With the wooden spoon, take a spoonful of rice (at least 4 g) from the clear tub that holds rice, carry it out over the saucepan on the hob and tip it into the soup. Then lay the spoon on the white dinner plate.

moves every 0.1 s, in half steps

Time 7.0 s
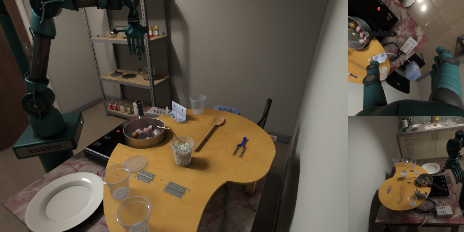C528 R452549530500600500476500597126t500424645i535574647m512574647r488574647l465574647

hold
Ri500503499l500503499
Ri500511495l500511495
Ri500517491l500517491
Ri500521487l500521487
Ri500517489l500517489
Ri500512492l500512492
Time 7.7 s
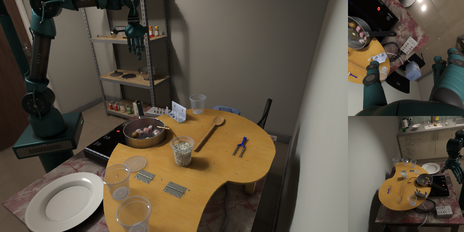C528 R452549530500600500476500597126t500424645i535595635m512574647r488574647l465595635

Ri500508494l500508494
hold
hold
R505502495500504500500t500504500m500496500r500496500
R510506488500510500500t500507500m500493500r500493500
R524514475502520498500t500510500m500490500r500490500
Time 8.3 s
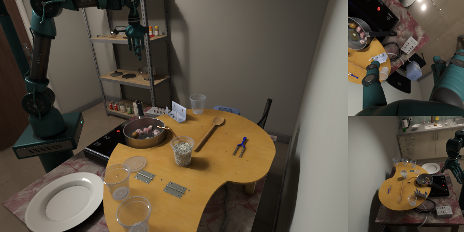C528 R453550529500600500479500598124t500427645i535602629m512570647r488570647l465602629

R536522463504530497500t500511500m500490500r500490500
R553532444505544495500t500510499m500490499r500490499
R567538429505556495500t500508499m500489499r500489499
R577544419505564493500t500506500m500489500r500489500
R583548416505568493500t500506499m500489500r500489500
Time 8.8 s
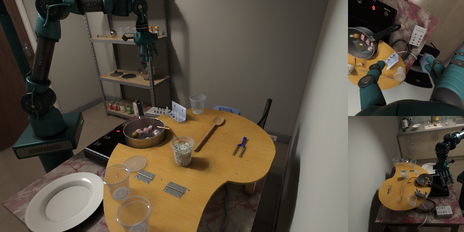C528 R464556517503600503512497599098t500439645i535602629m512555646r488555646l465602629

R582546414507570493500t500507500m500489498r500489498
R582546414507570493500t500508499m500489493r500489493
R584548412507570493500t500509500m500489489r500489489
R584550414507570493500t500510499m500489486r500489486
R584552412507570493500t500511496m500490490r500490490
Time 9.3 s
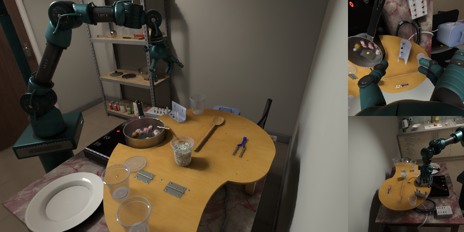C528 R488570494511599504571489570068t500448645i535603629m512535636r488535636l465602629

R581554417507568493500t500511493m500490495r500490495
R583558416509568492500t500511490m500490499r500490499
R583560416511568492500t500510487m500495499r500495499
R582560414511568492500t500510489m500496500r500496500
R582562414511568492500t500509493
